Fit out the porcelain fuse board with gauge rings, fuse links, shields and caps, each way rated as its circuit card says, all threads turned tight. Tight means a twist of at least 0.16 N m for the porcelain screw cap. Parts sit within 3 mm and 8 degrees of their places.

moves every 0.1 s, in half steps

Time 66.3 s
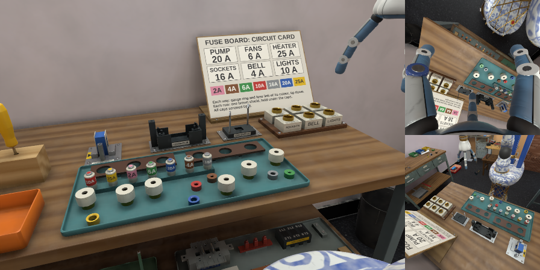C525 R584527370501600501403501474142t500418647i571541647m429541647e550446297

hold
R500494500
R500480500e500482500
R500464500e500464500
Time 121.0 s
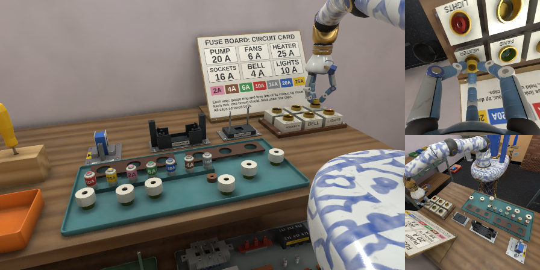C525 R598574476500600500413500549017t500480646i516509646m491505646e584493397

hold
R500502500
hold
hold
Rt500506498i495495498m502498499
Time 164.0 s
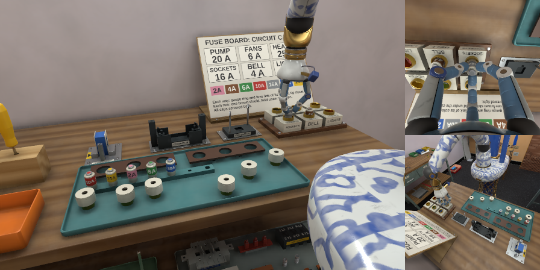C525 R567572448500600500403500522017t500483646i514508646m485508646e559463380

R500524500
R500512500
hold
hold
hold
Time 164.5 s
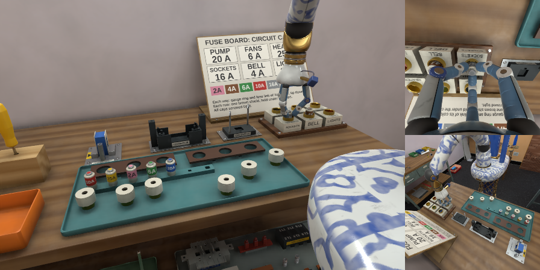C525 R567574448500600500402500522017t500483646i514508646m485508646e559464381

Rt500504498i496497498m504497498
Rt500500501i499500500m501500500
Rt500499500i501501500m499500500
Rt500498500i501501500m499501500
Rt500498499i502501499m498501499
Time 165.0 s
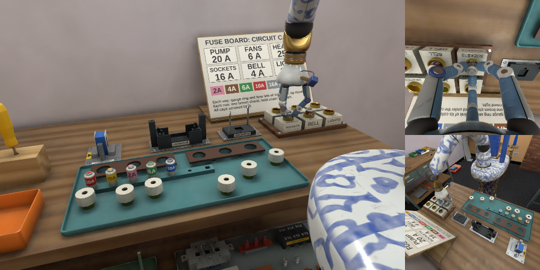C525 R567574448500600500403500522021t500481647i515509647m484509647e559464381

Rt500497500i503501500m498501500
Rt500497500i503502500m497502500
Rt500498500i503502500
hold
hold
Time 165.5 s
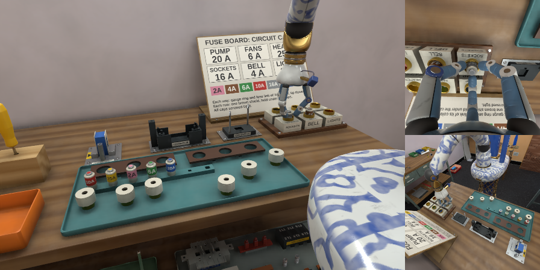C525 R567574448500600500403500522028t500478647i519511646m481511647e559464381

Ri501501500
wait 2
R500476498
R492450494t500498500i501501500m499501500
R468438476
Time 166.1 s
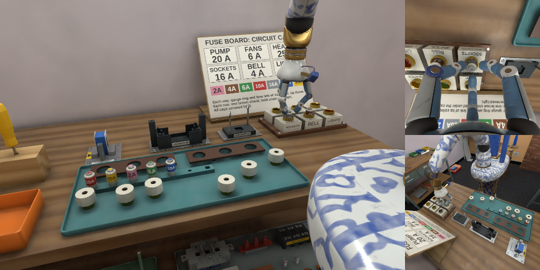C525 R567569447500600500403500522029t500478646i519511646m480511647e559461379

R439442456500498498500e468458448
R417458441i501500500e458462442
R407476435498498500500e459468444
R405490433498496500500
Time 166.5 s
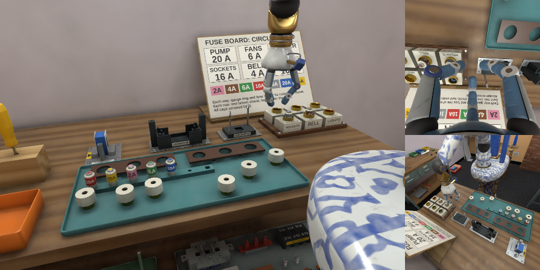C525 R551560436500600501402500521032t500476647i520512646m480512647e552453367

R405496435
R407500435
R405500433498498500500
R405500433
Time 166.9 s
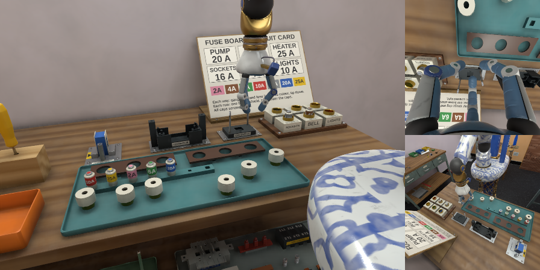C525 R531560423500600500402500520032t500476647i521512646m480512647e545449357

R405500433e461496453
R407500433500498500500
R405500433
R407500435498498500500
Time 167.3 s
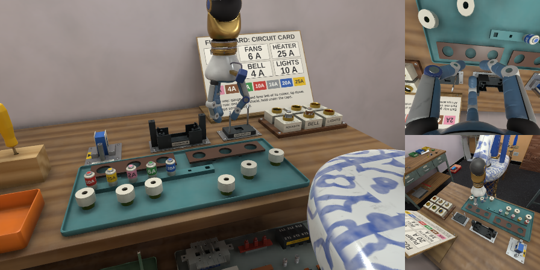C525 R511560409500600501402500519032t500476647i521512646m480512647e537449348

R407504433
R407506435500498500500
R407510435500498500500e459520462
R413518440
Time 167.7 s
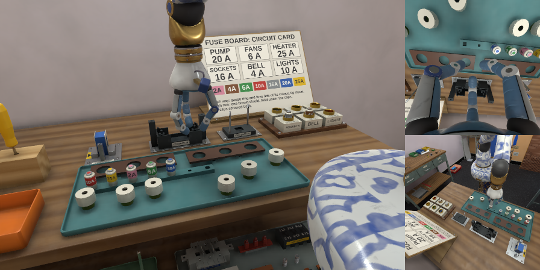C525 R491561396500600500402500517032t500476647i521512646m480512647e529451340

R425526447500498500500
R454530467
R478530484498498502500
R493520495498498502500
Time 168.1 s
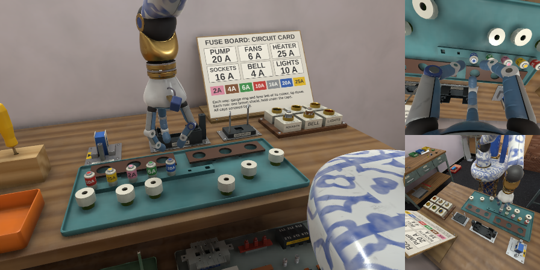C525 R480566388501600500401501517032t500476647i521512646m480512647e523456337

R498510500
R500504500
hold
hold
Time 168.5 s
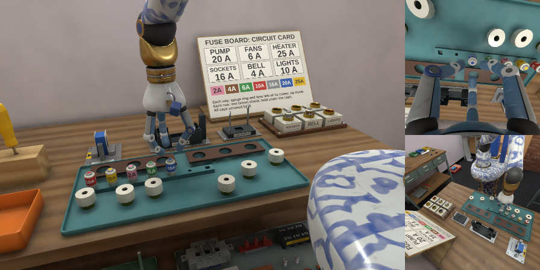C525 R480569388500600500401500516032t500476647i521512646m480512647e523457338

hold
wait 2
R500516500
R500534500
R500540500
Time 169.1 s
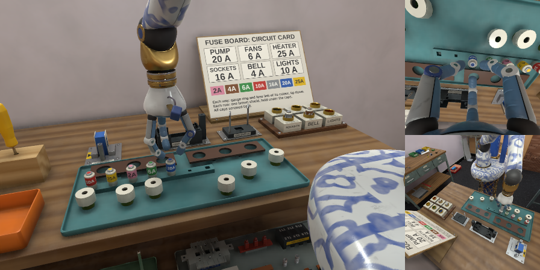C525 R480572388500600500401500516032t500476647i521512646m480512647e522459339

R500534500t500503500i498499500m502498500
R500524500t500505500i496498500m504497500
R500518500m504497500
R500510500t500505500i496498500m505497500
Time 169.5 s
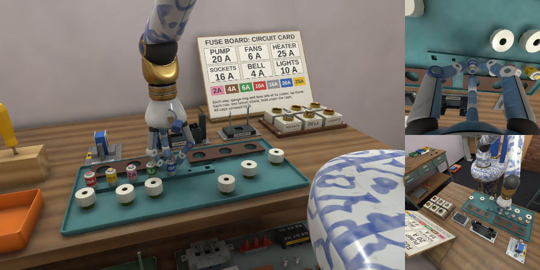C525 R480578388500600500401500516025t500480647i518510646m482510647e520462340

Rt500505500i496498500m505497500
Rt500505500i496498500m505498500
Rt500501500i500499500m501500500
Rt500504498i495497497m506497497
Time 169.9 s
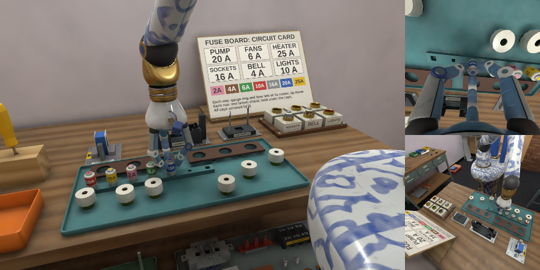C525 R480578388500600500401500516019t500483647i516510647m485509648e520462340

R500496498t500507496i490494495m510494494
R500488500t500510495i487493493m513492492
R502468500
R505448503
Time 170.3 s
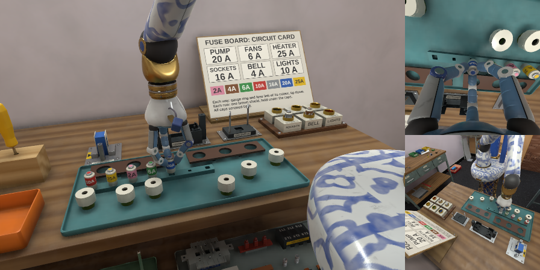C525 R480575388500600500401500516017t500484646i515509646m486508646e521460340

R516428515e526464486
R529416528i489493494m512494494
R547420545
R562436558
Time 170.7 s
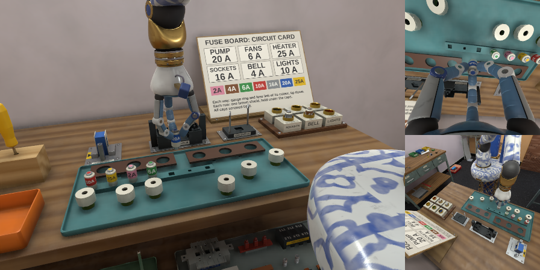C525 R484561392500600500401500516017t500484646i515509646m487508646e528452339

R571456568
R575470571
R578480575
R579488577
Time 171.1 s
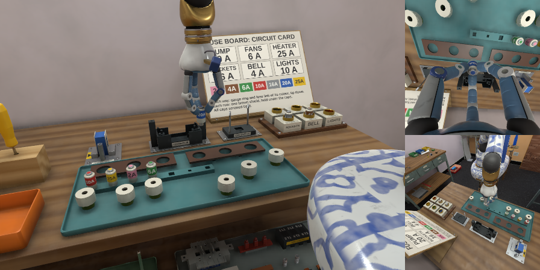C525 R501552408500600500401500516017t500484646i515509646m487508646e536448346

R579494577e519506539
R578498575
R578500575
R579500577
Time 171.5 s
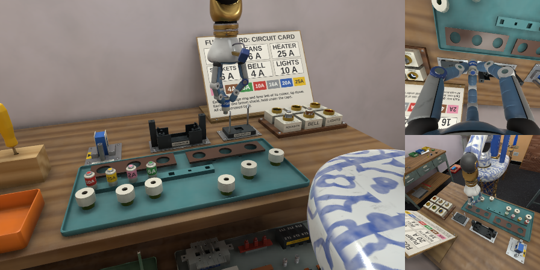C525 R518552423500600499401500516017t500484646i515509646m487508646e540450355

R579500577
R578498575502500502500
R578500575
R579500577
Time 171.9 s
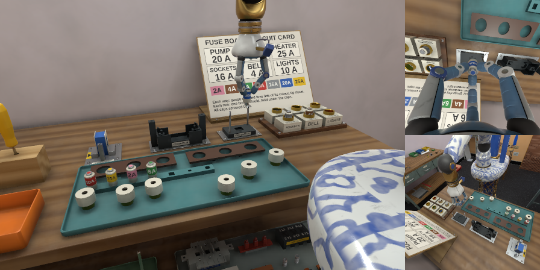C525 R534552439500600499401500516017t500484646i515509646m487508646e547454366

R579504577e528536553
R580506574e528540553
R578512575
R576518573
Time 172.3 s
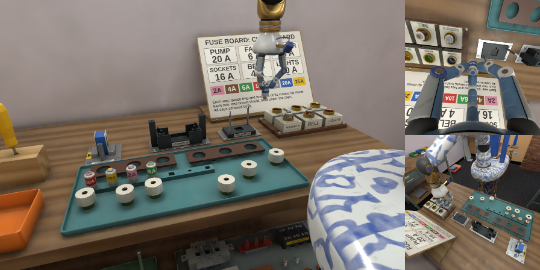C525 R551553454500600499401500515017t500484646i515509646m487508646e554463378

R567530563
R554538549
R531536530
R511530514
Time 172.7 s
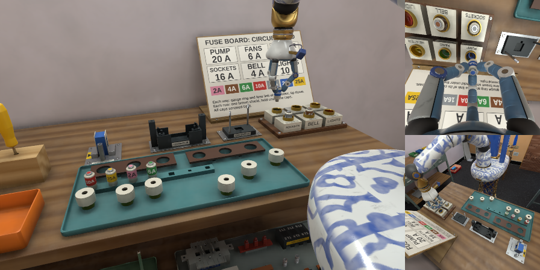C525 R562559464500600499401500515017t500484646i515509646m487508646e561473387

R501520504i489492494m511493494
R500510500502502500500
hold
hold
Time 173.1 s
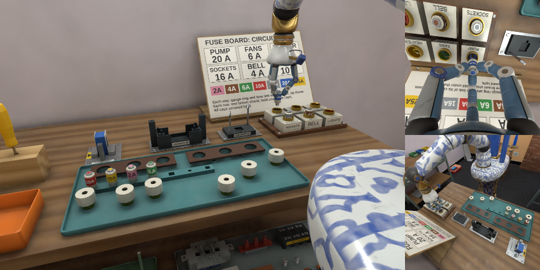C525 R563563465500600500401500516017t500484646i515509646m486508646e561475388

R498500500
hold
hold
hold
R502518498
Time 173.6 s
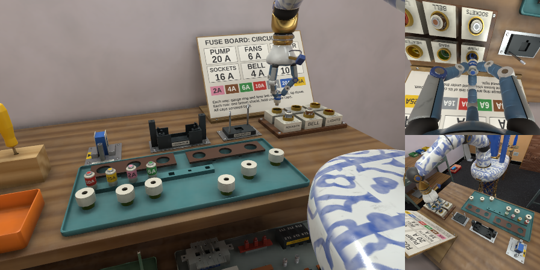C525 R563563465500600500401500516017t500484646i515509646m486508646e561475388

R502536498
R502544500
R500540500
R500532500
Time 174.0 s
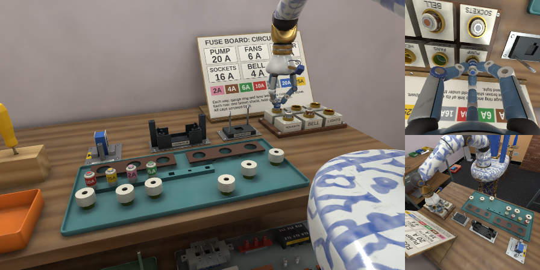C525 R563571465500600500401500516017t500484646i515509646m486508646e560478389

R500524500
R500514500
hold
hold
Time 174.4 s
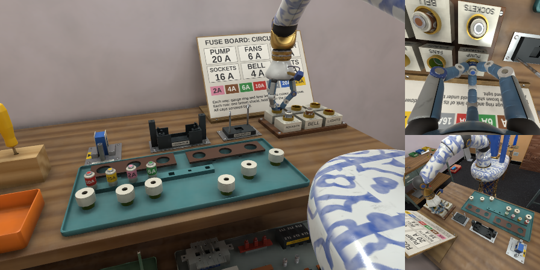C525 R563575465500600500401500516017t500484646i515509646m486508646e560480390

Rt500507497i491494496m508495496
Rt500502499i497498499m503498499
Rt500499500i501500500m499500500
Rt500499500i501501500m499501500
Rt500498500i502501500m498501500
Rt500498500i502501500
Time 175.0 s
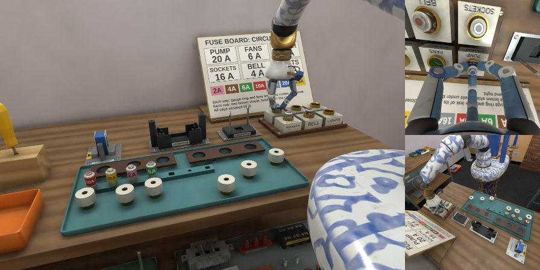C525 R563575465500600500401500516021t500482647i517510646m484509647e560480390

Rt500496500i503502500m497502500
Ri502501500
Rm497502500
hold
hold
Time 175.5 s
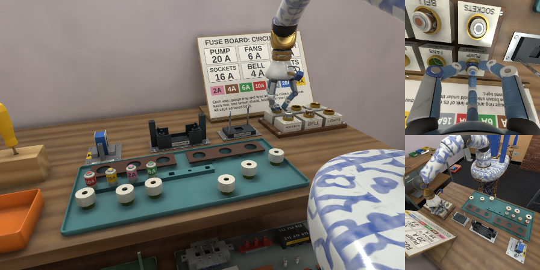C525 R563575465500600500401500516028t500478647i519511647m481511647e560480390

hold
R500476498
R494454493t500498500i502501500m498501500
R471442472e477454470
